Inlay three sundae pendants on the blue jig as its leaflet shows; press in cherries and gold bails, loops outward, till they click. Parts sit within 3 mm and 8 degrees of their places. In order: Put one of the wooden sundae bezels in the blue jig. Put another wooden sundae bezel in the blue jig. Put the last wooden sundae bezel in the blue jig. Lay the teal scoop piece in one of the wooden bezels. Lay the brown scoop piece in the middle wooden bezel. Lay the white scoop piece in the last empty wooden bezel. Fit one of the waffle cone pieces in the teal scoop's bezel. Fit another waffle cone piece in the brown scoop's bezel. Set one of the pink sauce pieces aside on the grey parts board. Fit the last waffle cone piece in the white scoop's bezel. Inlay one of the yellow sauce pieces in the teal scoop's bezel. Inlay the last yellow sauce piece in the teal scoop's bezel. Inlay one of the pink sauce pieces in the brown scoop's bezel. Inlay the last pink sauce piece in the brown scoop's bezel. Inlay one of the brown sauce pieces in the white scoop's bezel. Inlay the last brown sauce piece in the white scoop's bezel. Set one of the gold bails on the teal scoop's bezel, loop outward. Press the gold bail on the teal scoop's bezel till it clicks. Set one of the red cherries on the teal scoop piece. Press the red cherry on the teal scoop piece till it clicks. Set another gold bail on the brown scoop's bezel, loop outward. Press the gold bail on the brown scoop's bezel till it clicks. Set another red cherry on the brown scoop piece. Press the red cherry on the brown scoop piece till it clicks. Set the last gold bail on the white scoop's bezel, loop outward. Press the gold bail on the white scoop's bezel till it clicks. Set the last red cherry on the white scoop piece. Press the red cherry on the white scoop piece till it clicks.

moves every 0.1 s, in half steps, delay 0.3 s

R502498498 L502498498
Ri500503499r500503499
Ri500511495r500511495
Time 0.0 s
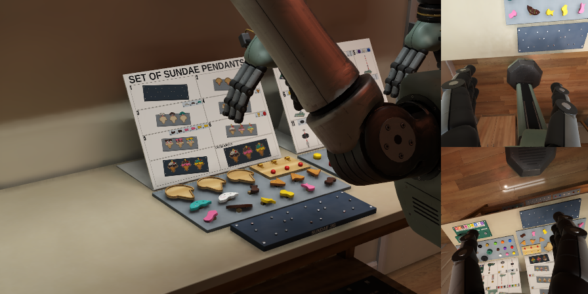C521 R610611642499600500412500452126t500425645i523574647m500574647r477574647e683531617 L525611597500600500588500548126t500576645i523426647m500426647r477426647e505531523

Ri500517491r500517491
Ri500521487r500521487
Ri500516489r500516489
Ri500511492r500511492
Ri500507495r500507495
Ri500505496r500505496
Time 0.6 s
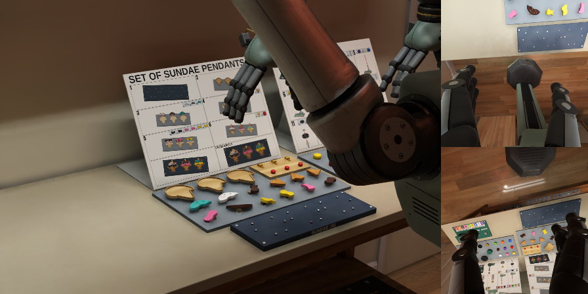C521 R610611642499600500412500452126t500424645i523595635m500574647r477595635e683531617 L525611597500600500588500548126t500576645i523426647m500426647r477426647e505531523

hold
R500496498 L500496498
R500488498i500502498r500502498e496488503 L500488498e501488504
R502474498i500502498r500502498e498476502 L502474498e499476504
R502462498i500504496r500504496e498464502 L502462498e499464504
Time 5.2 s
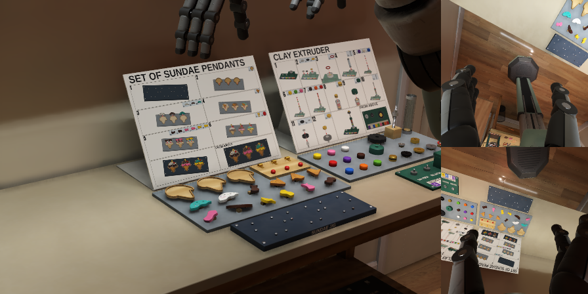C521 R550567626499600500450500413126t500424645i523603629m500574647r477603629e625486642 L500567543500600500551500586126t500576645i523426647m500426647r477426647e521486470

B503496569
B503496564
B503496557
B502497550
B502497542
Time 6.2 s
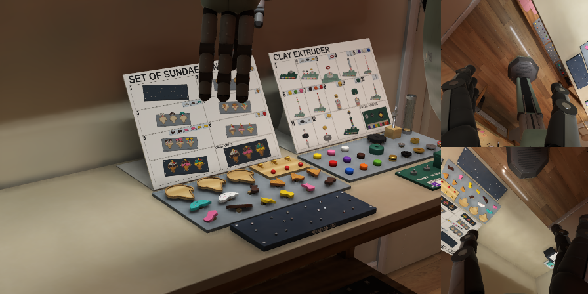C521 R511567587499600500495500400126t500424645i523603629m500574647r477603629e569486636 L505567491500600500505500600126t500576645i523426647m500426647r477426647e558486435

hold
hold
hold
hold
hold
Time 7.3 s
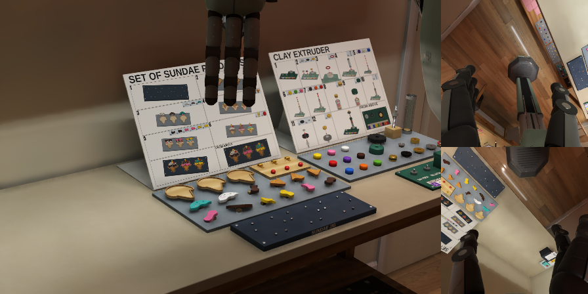C521 R509568585498600498498498400126t500424645i523603629m500574647r477603629e568487636 L506567489500600500504500600126t500576645i523426647m500426647r477426647e559486434

R480522491493490505500e478524516
R478524490491490508500e478526516
R475526486492488510500e475532519
R471530485490488510500e473536519
R467532483488488510500e473540521
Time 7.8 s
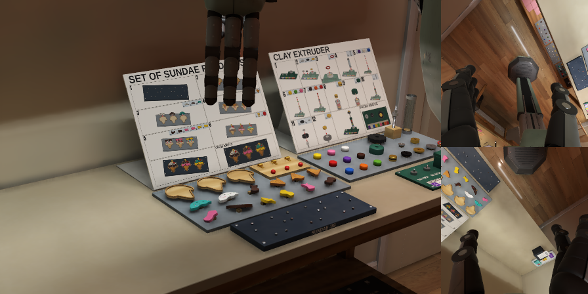C521 R503573583495600493506494400126t500424645i523603629m500574647r477603629e564491639 L506567489500600500504500600126t500576645i523426647m500426647r477426647e559486434

R465534484488488512500e475544522
R465536484486490515500e476548524
R463538484487490517500e476554528
R461536486487492518500e478556528
R458538489485494519500e482560527
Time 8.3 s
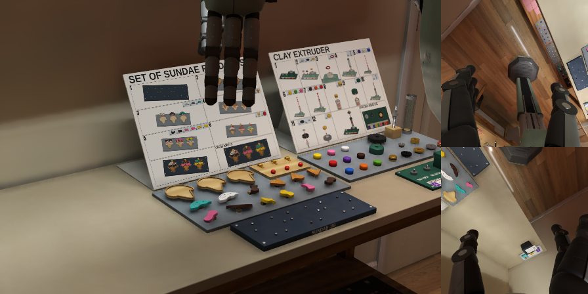C521 R493583578486597481519484403126t500424645i523603629m500574647r477603629e556503646 L506567489500600500504500600126t500576645i523426647m500426647r477426647e559486434

R454540494485496519500e485564529
R453540498485500521500e489568530
R454540504488502522500e495568531
R453544512488504524500e499572531
R455542522490508524500e505574532
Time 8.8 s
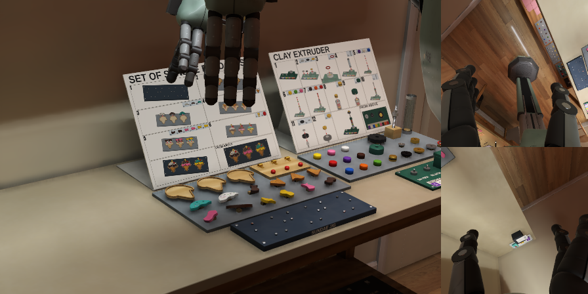C521 R481593575473591469527476407126t500424645i523603629m500574647r477603629e552516652 L506567489500600500504500600126t500576645i523426647m500426647r477426647e559486434

R455544534492514524500e511572531
R457546546496516523500e515568526
R460548560500520522500e521570527
R466550575502524522500e529566527
R473552588506526521500e537564528
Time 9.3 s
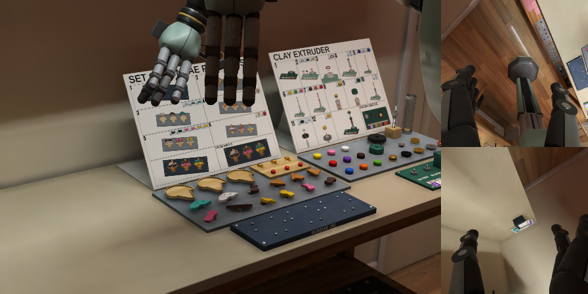C521 R467605581452580464525473407126t500424645i523603629m500574647r477603629e553535660 L506567489500600500504500600126t500576645i523426647m500426647r477426647e559486434

R481554603512530520500e541558525
R491556615517532517500e543552523
R500554620521532515500e542546517
R506548617522532512500e537542512
R507542610526532510500e526538508
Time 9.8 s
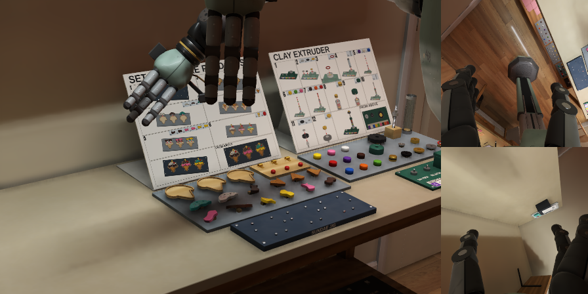C521 R458619606431571484506483402126t500424645i523603629m500574647r477603629e562552668 L506567489500600500504500600126t500576645i523426647m500426647r477426647e559486434

R505536588528530507500e510544500
R499532563528528507500e492548489
R487526531526526508500e474558478
R474516504520528509500e459572464
R466506481508532511500e453584451
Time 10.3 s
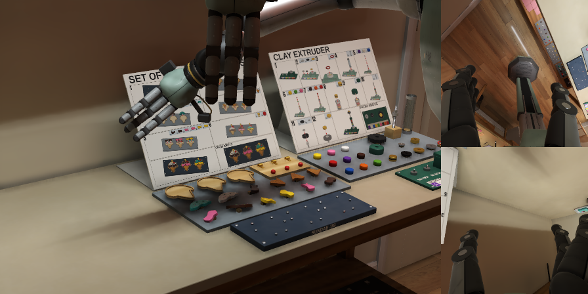C521 R459633638426562524475507403126t500424645i523603629m500574647r477603629e570566671 L506567489500600500504500600126t500576645i523426647m500426647r477426647e559486434

R462494470496538515500e451590437
R462482470487544518500e452584435
R468474479479548522500e460576434
R476474492472552523500
R488482502467554520500
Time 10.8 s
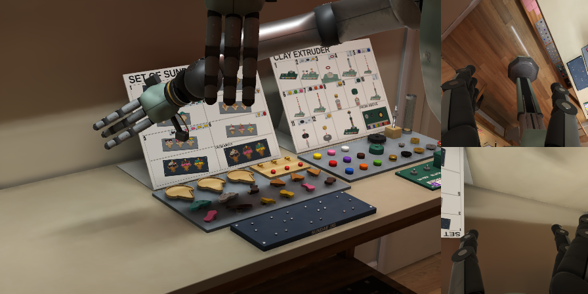C521 R450634636432554550444506417126t500424645i523603629m500574647r477603629e560588658 L505567489500600500504500600126t500576645i523426647m500426647r477426647e559486434

R499494508464556516500
R513510514464558512500
R525522516465558508500
R535532516465558506500
R543536517464558504500
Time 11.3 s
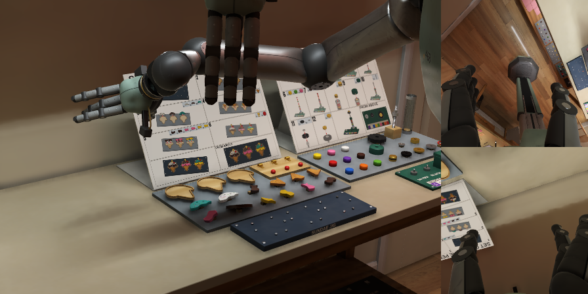C521 R448633637454563562412475460126t500424645i523603629m500574647r477603629e554606640 L506567489500600500504500600126t500576645i523426647m500426647r477426647e559486434

R546536520464560504500
R546532522465560506500
R543526527465558510500
R542520529466558512500e503518469
R538512532470556513500e502512475
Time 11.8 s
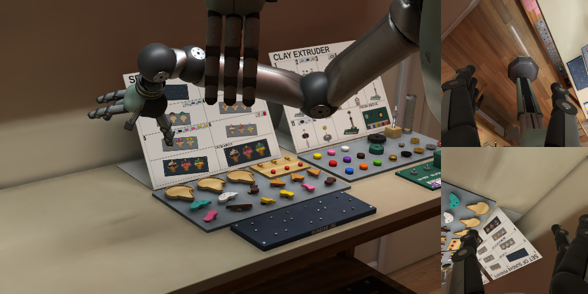C521 R460644642484583554408468523126t500424645i523603629m500574647r477603629e555616627 L506567489500600500504500600126t500576645i523426647m500426647r477426647e559486434

R539510536472558513500
R537508536474556513500
R534506533476554512500
R532506531478550512500
R533506529480546512500
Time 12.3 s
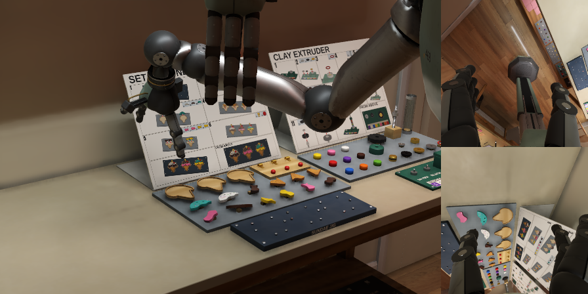C521 R470648649497594533435473571126t500424645i523603629m500574647r477603629e557620622 L506567489500600500504500600126t500576645i523426647m500426647r477426647e559486434

R533506525481542509500
R528506524483538507500
R526506520485534507500
R525506514489528504500
R522506512490524504500
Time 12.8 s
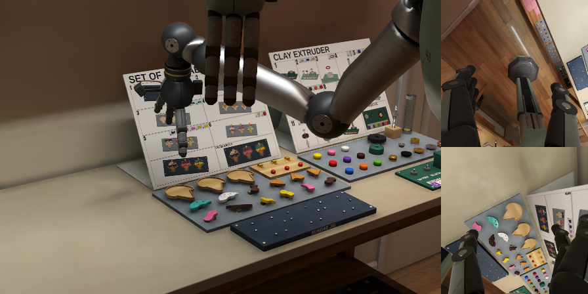C521 R479651658498599513479487597126t500424645i523603629m500574647r477603629e559622619 L506567489500600500504500600126t500576645i523426647m500426647r477426647e559486434

R518504511490520504500
R514502508492516503500
R511502504496512501500
R509500503498506500500
R504498501498502500500
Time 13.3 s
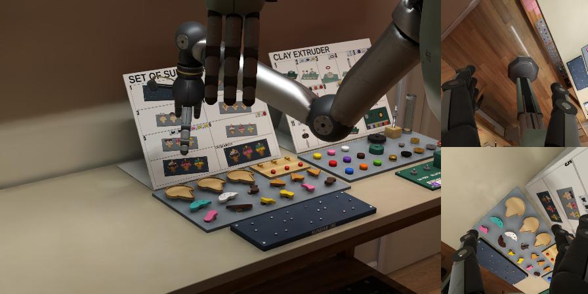C521 R483653661497600504500496600126t500424645i523603629m500574647r477603629e561623618 L506567489500600500504500600126t500576645i523426647m500426647r477426647e559486434

hold
hold
R502498498
hold
R504496497
hold
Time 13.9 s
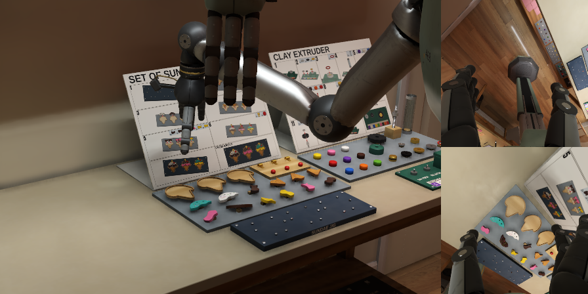C521 R484653661496600502504499600126t500424645i523603629m500574647r477603629e561624618 L506567489500600500504500600126t500576645i523426647m500426647r477426647e559486434

hold
R502500498502492500500t500501500m500499500
R500504498502480500500t500504500m500496500
R500510500500460500500t500508500m500492500
R500514502500444498500t500510500m500490500
R498518502500428498500t500511500m500490500
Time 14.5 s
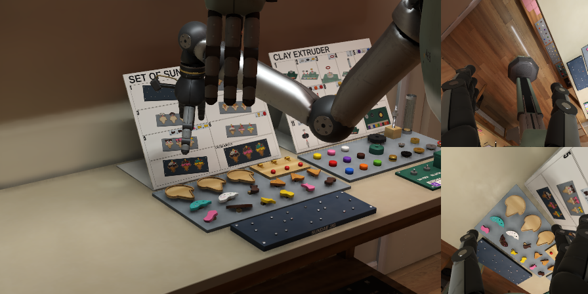C521 R484653661497600502502498600126t500425645i523603629m500573647r477603629e561624618 L506567489500600500504500600126t500576645i523426647m500426647r477426647e559486434

R498522502502418498500t500509500m500490500
R498524502502412498500t500507499m500490499
R498524502502410498500t500506499m500489499
R498522502502410500500t500506500m500489500
R498522502502410498500t500507500m500495500
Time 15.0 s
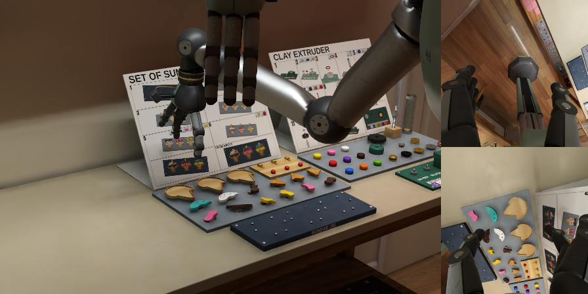C521 R483659662497600500441499580101t500439646i523603629m500558647r477603629e559623615 L506567489500600500504500600126t500576645i523426647m500426647r477426647e559486434

R498524502502412498500t500508500m500494500
R498524502502410500500t500509500
R498522502502412500500t500506500m500499500
R498522502502410498500t500505500i500498502m500487499r500498502
R498524502502412498500t500498499i500500501m500499500r500500501
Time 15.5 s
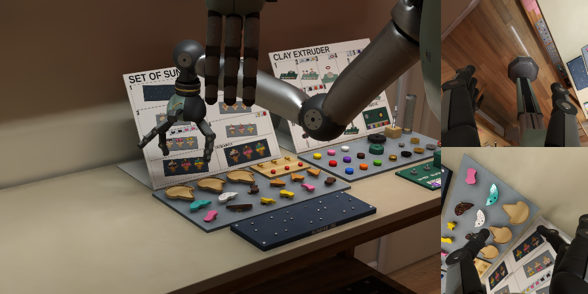C521 R482666662499600499400499508080t500448645i523603629m500546646r477603629e556622616 L506567489500600500504500600126t500576645i523426647m500426647r477426647e559486434

R498524500502412500500t500500499
R496522501502412500500t500503500
R498522500502412500500
R500522502502420500500i500501499r500501499
R500520500500434500500
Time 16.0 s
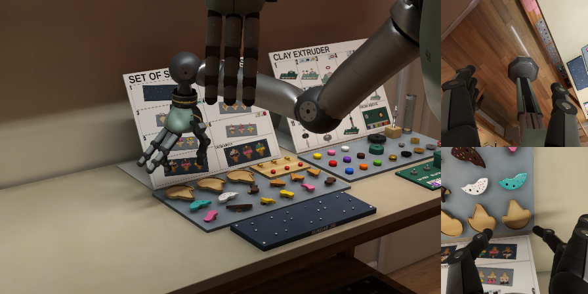C521 R481672663500600499422500437072t500451645i523603629m500541646r477603629e555619619 L506567489500600500504500600126t500576645i523426647m500426647r477426647e559486434

R500520500500454500500
R500520500500474500500i500502498r500502498
R502516500500488500500
R502508500
R502504498
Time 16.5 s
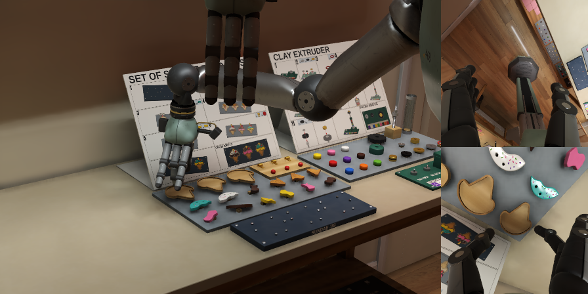C521 R480680663501600500481500402071t500455645i523601631m500543646r477601631e555615628 L506567489500600500504500600126t500576645i523426647m500426647r477426647e559486434

hold
hold
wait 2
R506512497500498502500
R508524497
R508524497
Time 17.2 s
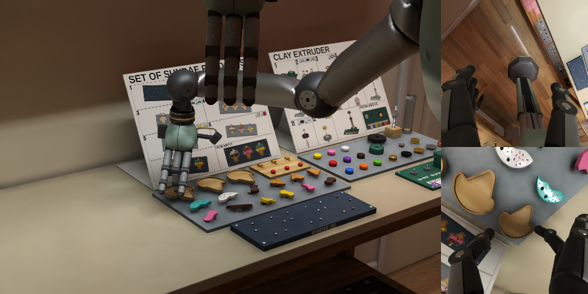C521 R480682664500600500484500401071t500455645i523601631m500543646r477601631e555614629 L506567489500600500504500600126t500576645i523426647m500426647r477426647e559486434

R504516497
R502510498498500500500
R502504498
hold
hold
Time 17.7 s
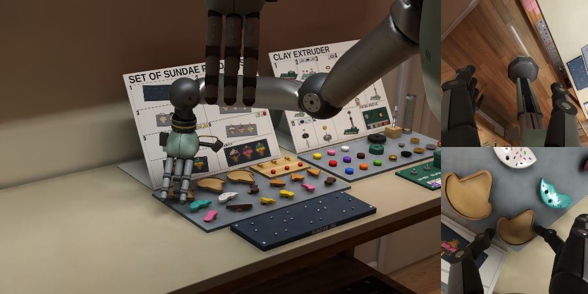C521 R481687663500600500485500401071t500455645i523601631m500543646r477601631e557615630 L506567489500600500504500600126t500576645i523426647m500426647r477426647e559486434

Rt500501500i500502498m500498500r500502498
Rt500504500m500495500
hold
Rt500505500m500495500
Rt500505500m500495500
Rt500501500i500502498m500497500r500502498
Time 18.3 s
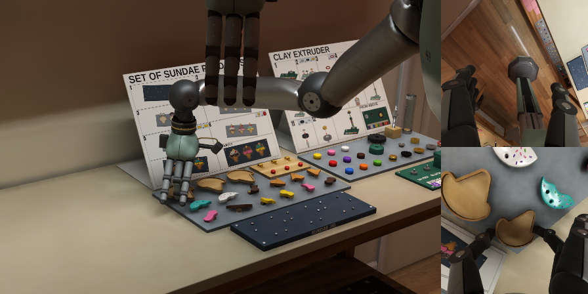C521 R481688663500600500485500401066t500456645i523600631m500541646r477600631e557615630 L506567489500600500504500600126t500576645i523426647m500426647r477426647e559486434

Rt500501500i500500499m500497500r500500499
Ri500499500r500499500
hold
Ri500501499r500501499
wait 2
R502494500
R502488500
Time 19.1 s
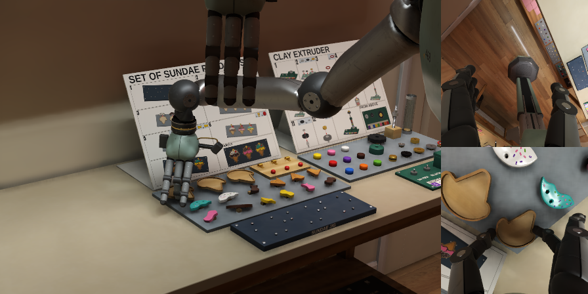C521 R481688663500600500485499401063t500458645i523595636m500539646r477595636e557615630 L506567489500600500504500600126t500576645i523426647m500426647r477426647e559486434

R504478497
R504474497
R502474498
R502474500
hold
hold
